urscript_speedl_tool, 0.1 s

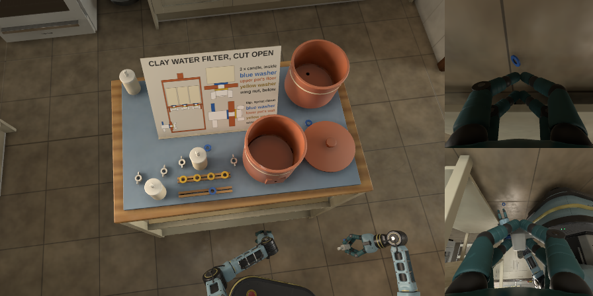R 579 1615 63, -69 72 -12, 15 -3 -99, 0, tips 19 -5 130, 19 8 130, -19 18 131, -19 -18 131. L 214 1874 132, -2 95 31, -100 0 -9, 0, tips 18 9 129, 19 -5 128, -19 -4 131, -19 7 131. Base. Camera 1941, 0 95 32, 100 0 0

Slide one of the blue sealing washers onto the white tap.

speedl(in_tool([0.000, 0.000, 0.000, 0.00, 0.00, 0.00]), a=5) # right
rq_move(255) # right
set_thumb([0.000, 0.000, 0.000]) # right
set_index([0.000, 0.000, 0.000]) # right
set_middle([0.000, 0.000, 0.000]) # right
set_ring([0.000, 0.000, 0.000]) # right
speedl(in_tool([0.018, 0.000, -0.045, 0.00, 0.00, 0.00]), a=5) # left
rq_move(255) # left
set_thumb([-0.001, 0.015, 0.021]) # left
set_index([0.000, -0.037, 0.031]) # left
set_middle([0.000, -0.070, 0.040]) # left
set_ring([0.000, 0.049, 0.034]) # left
set_base([0.000, 0.000, 0.00])
